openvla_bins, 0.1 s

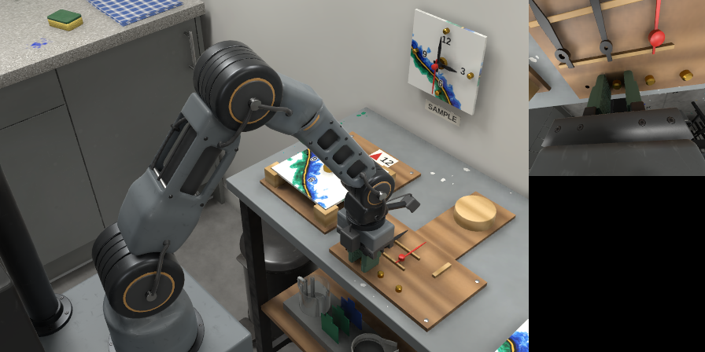R 188 155 1179, 7 77 63, 61 47 -64, 24. Camera 1747, -6 -77 -63

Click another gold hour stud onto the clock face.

128 128 128 128 128 128 0
